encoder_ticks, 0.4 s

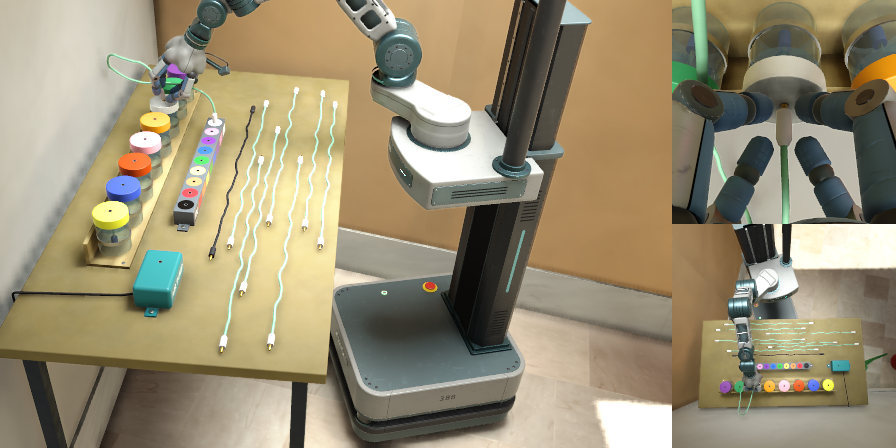R joints 61 -49 35 88 4 28 -41, 691 -286 137, 47 -17 -87, 81 47 35, 31, tips 0 -24 157, 24 0 157, 0 26 157, -25 0 158. Torso joints 581. Base. Camera 729 1456 1049, -22 -76 -61, -97 23 6
2738,1496,2441,3050,2098,2365,1583,31,0,-24,157,24,0,157,0,26,157,-25,0,158,581,0,0,2048

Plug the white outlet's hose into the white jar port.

2738,1494,2443,3052,2099,2359,1582,12,0,-14,157,14,0,157,0,14,157,-15,0,157,581,0,0,2048
